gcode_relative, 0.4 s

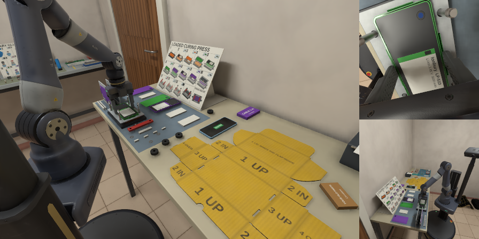R 355 -174 46, 0 0 -100, 51 -86 0, 74. Base. Camera -473 -384 445, 86 -5 -51, -10 -99 -7

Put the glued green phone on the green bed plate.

G91 G1 X-0.4 Y-0.3 Z-0.3 A0.0 B0.0 C0.0 S88.7
